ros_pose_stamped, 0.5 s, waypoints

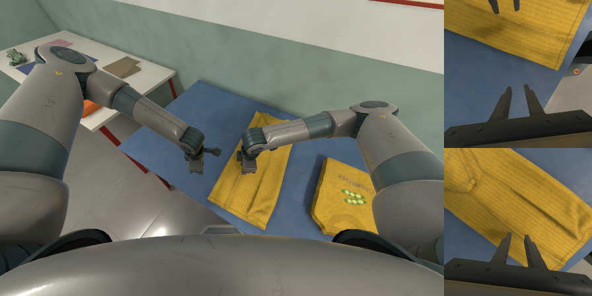R 438 -103 73, 11 0 -99, -99 0 -11, 35. L 438 99 74, 10 0 -100, -99 -1 -10, 34. Base. Head 0 56. Camera 128 0 712, 56 0 -83, 0 -100 0
right_pose: {position: {x: 0.4382, y: -0.1027, z: 0.0732}, orientation: {x: -0.707, y: 0.705, z: -0.038, w: 0.037}}
right_gripper: {position: 0.0352}
left_pose: {position: {x: 0.4383, y: 0.0989, z: 0.0736}, orientation: {x: -0.711, y: 0.702, z: -0.036, w: 0.035}}
left_gripper: {position: 0.0344}
base: {forward: 0.0000, left: 0.0000, turn_left: 0.000}
head: {pan: 0.001, tilt: 0.978}

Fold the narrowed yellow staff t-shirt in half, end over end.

right_pose: {position: {x: 0.4369, y: -0.1033, z: 0.0736}, orientation: {x: -0.707, y: 0.705, z: -0.038, w: 0.038}}
left_pose: {position: {x: 0.4371, y: 0.0982, z: 0.0743}, orientation: {x: -0.711, y: 0.702, z: -0.036, w: 0.035}}
base: {forward: -0.0603, left: 0.0432, turn_left: -0.174}
head: {pan: 0.003, tilt: 0.978}
